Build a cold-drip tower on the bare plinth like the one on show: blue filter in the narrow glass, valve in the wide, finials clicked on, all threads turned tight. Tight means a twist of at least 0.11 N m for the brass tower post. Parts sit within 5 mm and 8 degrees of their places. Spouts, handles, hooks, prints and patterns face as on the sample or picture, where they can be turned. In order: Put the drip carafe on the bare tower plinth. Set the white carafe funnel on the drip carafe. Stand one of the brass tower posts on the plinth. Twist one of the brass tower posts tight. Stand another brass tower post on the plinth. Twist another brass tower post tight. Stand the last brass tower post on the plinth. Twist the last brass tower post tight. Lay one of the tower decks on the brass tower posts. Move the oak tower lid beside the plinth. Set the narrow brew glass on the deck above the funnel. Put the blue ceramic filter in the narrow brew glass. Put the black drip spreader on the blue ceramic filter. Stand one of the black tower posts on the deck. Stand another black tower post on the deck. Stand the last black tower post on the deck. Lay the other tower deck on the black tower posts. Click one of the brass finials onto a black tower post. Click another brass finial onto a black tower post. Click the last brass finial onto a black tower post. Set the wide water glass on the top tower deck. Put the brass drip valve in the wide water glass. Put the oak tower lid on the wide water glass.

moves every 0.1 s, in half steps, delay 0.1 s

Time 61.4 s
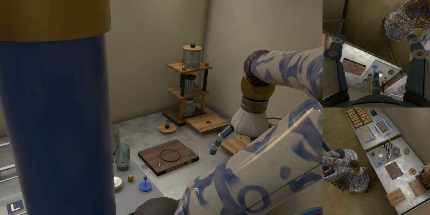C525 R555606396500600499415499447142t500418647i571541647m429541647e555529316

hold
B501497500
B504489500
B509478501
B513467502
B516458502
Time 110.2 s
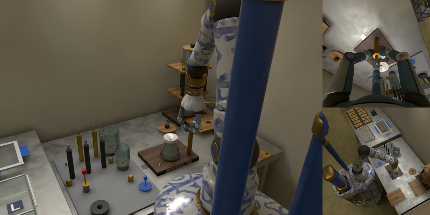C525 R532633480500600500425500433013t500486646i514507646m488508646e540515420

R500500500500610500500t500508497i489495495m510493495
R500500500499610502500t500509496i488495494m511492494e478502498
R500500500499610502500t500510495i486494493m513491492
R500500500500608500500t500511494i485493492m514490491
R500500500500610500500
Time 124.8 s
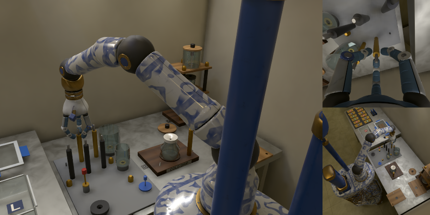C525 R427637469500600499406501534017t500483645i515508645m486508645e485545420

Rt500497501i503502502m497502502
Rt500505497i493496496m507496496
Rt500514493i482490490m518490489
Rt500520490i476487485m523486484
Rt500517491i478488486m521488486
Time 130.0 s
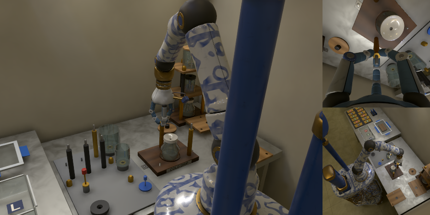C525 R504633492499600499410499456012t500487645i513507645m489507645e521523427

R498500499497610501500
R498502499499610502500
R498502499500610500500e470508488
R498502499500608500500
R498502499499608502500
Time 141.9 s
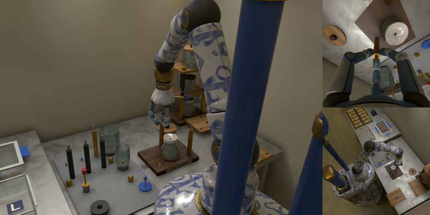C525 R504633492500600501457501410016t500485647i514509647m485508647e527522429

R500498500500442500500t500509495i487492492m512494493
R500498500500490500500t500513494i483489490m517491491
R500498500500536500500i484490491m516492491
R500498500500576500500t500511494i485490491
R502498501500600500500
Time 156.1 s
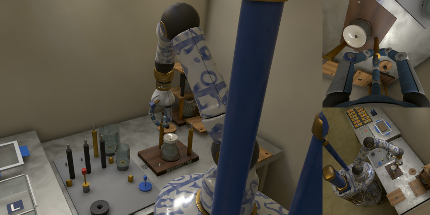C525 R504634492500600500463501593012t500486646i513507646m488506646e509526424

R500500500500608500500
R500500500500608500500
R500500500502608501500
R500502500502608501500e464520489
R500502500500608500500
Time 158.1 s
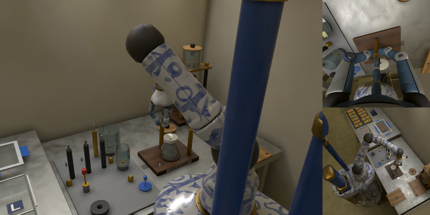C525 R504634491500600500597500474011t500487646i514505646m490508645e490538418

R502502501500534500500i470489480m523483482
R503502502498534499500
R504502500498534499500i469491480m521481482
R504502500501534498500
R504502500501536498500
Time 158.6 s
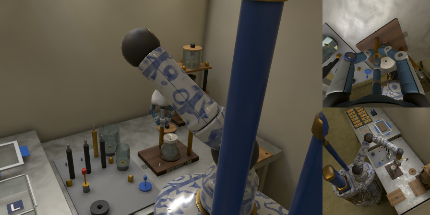C525 R504634491500600500583500445012t500487646i515504646m491508645e487541418

R504502500498534499500i468493480m520480482
R504502500498524499500
R504502500500516500500
R504502500500512500500t501521487i467494479m519479482
R502500501500500500500
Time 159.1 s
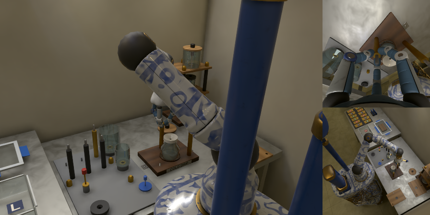C525 R504634491500600500568500427011t500487646i516504646m492508645e486542417

Rt501521487i466495479
Rt501520488m518478482
Rt501520488i465496479
Rt501520488m518477482
Rt501519489i468493480m519481483
Rt501509496i484498493m509491494
Rt500499500i500500501m500500501
Ri501500500m499500500
Rt500498500i501501500m498500500
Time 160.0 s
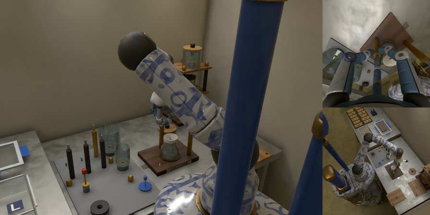C525 R504633491500600500569500428015t500485646i517504647m490510646e486542417

Rt500499499i501502499m498500499
Rt500497499i503503499m497501499
Rt500493500i504505500m492503500
Rt500493501i502505501m491502501
Rt500496501m493501501
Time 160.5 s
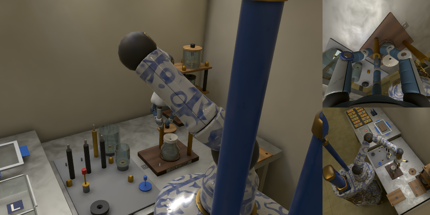C525 R504634492500600500569500428027t500478646i521509646m484512646e486542418

Re519480503
Ri500501500e547456509
Re562446514
Re566448516
Re566456516
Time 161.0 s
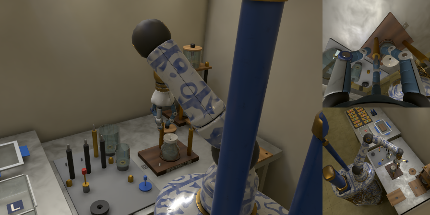C525 R504634491500600500569500428030t500477646i520511647m480512646e498532420

R500498500e565464518
R499496502e563470517
Re557476518
Re556480517
R500498500502500501500e551486516
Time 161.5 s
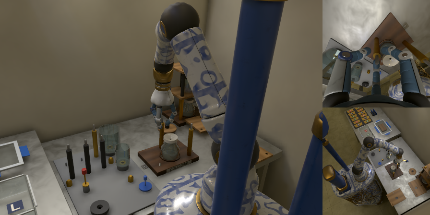C525 R504634491501600500569499428030t500477646i520511647m480512646e514524425

Re534490510
hold
hold
hold
hold
R500478500
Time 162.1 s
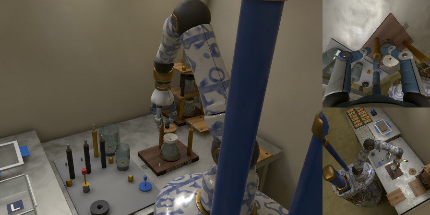C525 R504634491500600500569500428030t500477646i520511647m480512646e518523426

R500454500
R497438498500492500500
R488432497498480499500t500499500i499500500
R473442494498454499500t500500501
R459458490501428498500
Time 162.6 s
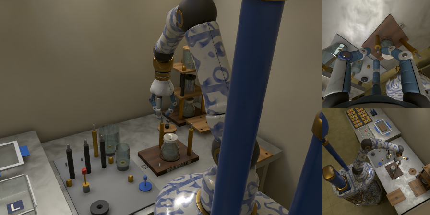C525 R502620491500600500577500436030t500477646i520511647m480512646e522519421

R450470489501416498500t500501500
R444476488500412500500
R441484488498412499500
R441486488498414499500
R444490488500414500500
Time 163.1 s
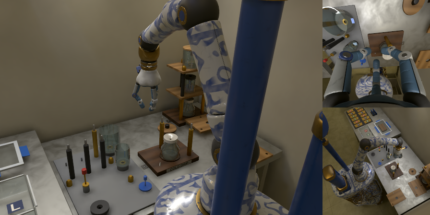C525 R487613488501600500599499511029t500478646i520511647m480512646e521519420

R442492487500414500500
R441494488500414500500
R441496488500414500500
R441498488500414500500
R442498487500414500500
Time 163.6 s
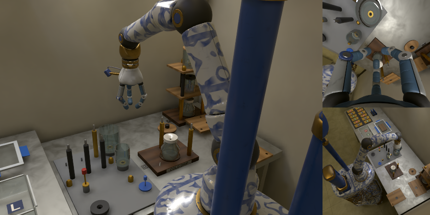C525 R471611485501600501559499581029t500478646i520511647m480512646e517522423

R441502488500414500500
R441504488500414500500
R442506487500412500500
R442510487500412500500
R441514488500414500500
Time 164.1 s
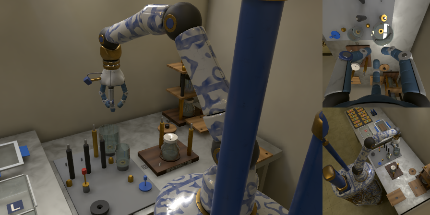C525 R455612481500600500480500598029t500478646i520511647m480512646e511527428

R443518489500414500500
R448524488500414500500
R453530489500418500500e480534528
R465534492500442500500
R481532497500470500500
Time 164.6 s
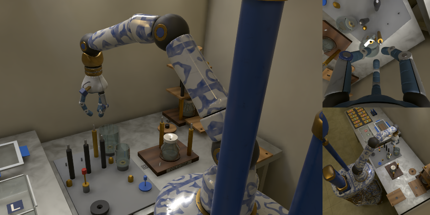C525 R440619478501600500417501556029t500478646i520511647m480512646e505536434

R492520497500488500500
hold
hold
hold
R502518501
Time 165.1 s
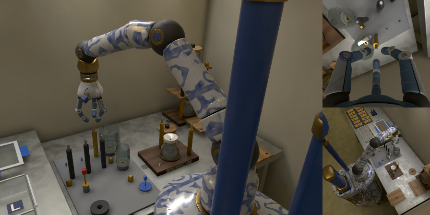C525 R439622478501600500412501548029t500478646i520511647m480512646e504537435

R502538501499500502500
R500552500
R501554498t500502500i497499500m501499500
R501546498t500504500i496498500m503498500
R500530500t500505500i495498500m506496500
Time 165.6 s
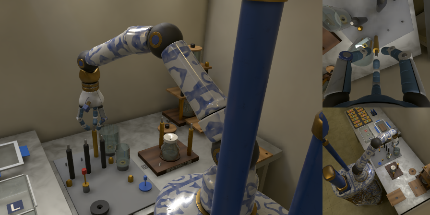C525 R439634477500600499412501548027t500479646i519511647m480511646e503540437

R500512500500500500500t500505500i495497500m508495500
R502504501t500505500i495497500m504498500
Rt500505500i496497500m504498500
R500500500t500503498i495497497m504497497
Rt500510494i486492491m514492492
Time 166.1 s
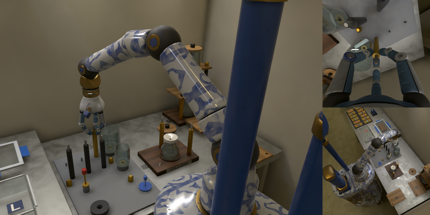C525 R439637478500600499412501548015t500485647i514508647m486508647e502541438

Rt500516490i478487484m521487485
Rt500518490i478487484m522488485
R500496500t500517491
R500482500
R500466500i479488486
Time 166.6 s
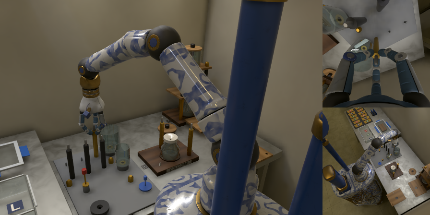C525 R439637478500600499412501548012t500486645i512507646m488507645e502541437

R503448499
R502432497500498500500
R504418491500492500500
R507410485500482500500
R511410479500466500500
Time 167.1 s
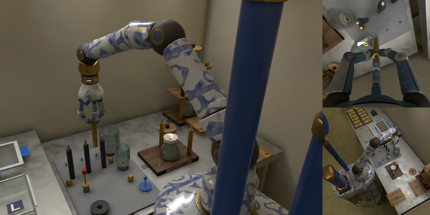C525 R439619476500600499410500544012t500486645i512507646m488507645e507534433

R513416473498452499500
R517420463498446499500
R523426457499446497500
R528432449501446498500
R534442443500446500500
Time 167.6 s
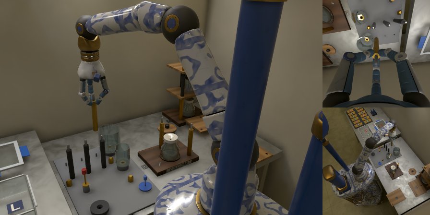C525 R444598467500600499400500499012t500486645i512507646m488507645e515524425

R543456440498446499500
R553468439498448499500
R563484443498448499500
R571498448498446499500
R576512463499446497500
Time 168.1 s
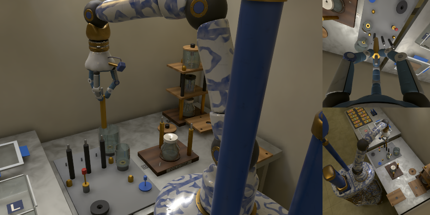C525 R458589451500600499413499451012t500486645i512507646m488507645e530513410

R578526479499446497500
R578536493498446499500
R576540504498448499500
R572544513498446499500
R570548521500446500500
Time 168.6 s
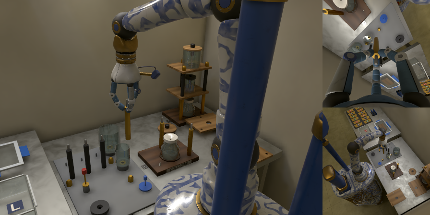C525 R479598448500600498448499415012t500486645i512507646m488507645e539510398

R565550528500446500500m520487486
R563552531501446498500
R557556534501446498500
R554560535500448500500
R546562532500464500500
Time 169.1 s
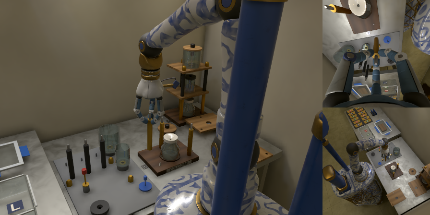C525 R496613456500600498496498400012t500486645i512507646m488507645e540510402

R539564528501482498500
R521552519
R511538509502498501500
R503518502
hold
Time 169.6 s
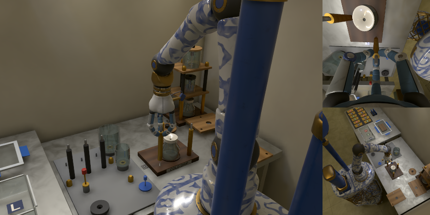C525 R503628461500600498509498400012t500486645i512507646m488507645e540512411

R500498500
hold
R500500500
R498506499
R500512500
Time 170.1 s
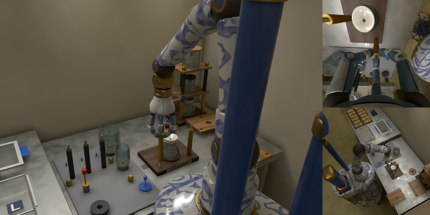C525 R503628461500600498509499400012t500486645i512507646m488507645e540513412

R500514500
R501512498
R500510500503500499500
R500510500503504499500
R500506500500524500500
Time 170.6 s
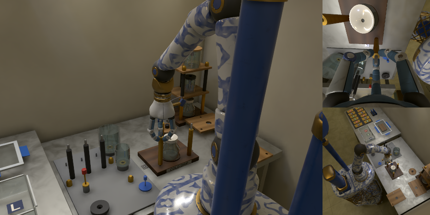C525 R503632461500600499509499400012t500486645i512507646m488507645e539513414

R500500500499548502500
R500498500499576502500
R500498500500598500500
R500498500500606500500
R500498500501608503500
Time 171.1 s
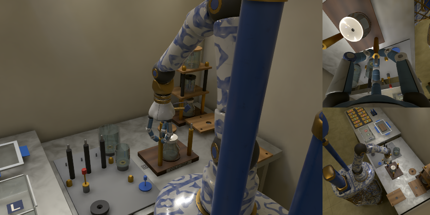C525 R503633461500600499447499415012t500486645i512507646m488507645e537513413

R500498500501608503500
R500498500499610502500
R500498500499610502500
R500498500499610502500
R500498500499610502500
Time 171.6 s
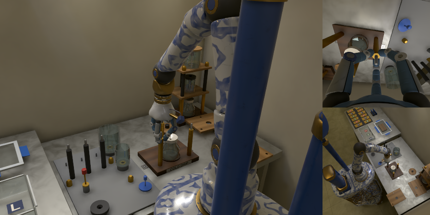C525 R503633461499600500400499502012t500486645i512507646m488507645e535513411

R500498500500610500500
R500498500500610500500
R500498500499608502500
R500498500499610502500
R500498500499610502500
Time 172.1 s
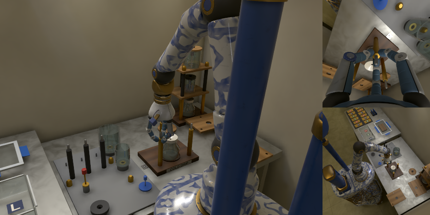C525 R503633461500600500450499587012t500486645i512507646m488507645e533513410

R500498500499610502500
R500498500500610500500
R500498500500610500500
R500498500502610501500
R500498500502610501500
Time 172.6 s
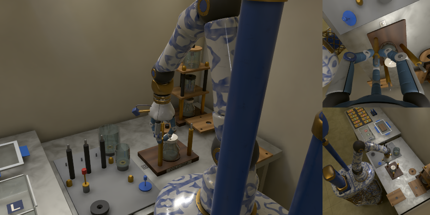C525 R503633461501600500550500587012t500486645i512507646m488507645e531513409

R500498500499608502500
R500498500499610502500
R500498500500610500500
R500498500500608500500
R500498500500606500500
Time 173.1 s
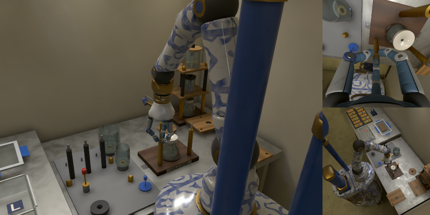C525 R503633461501600500600499501012t500486645i512507646m488507645e529513408

R500498500500586500500
R500498500500564500500
R500498500500534500500
hold
R500498500500502500500
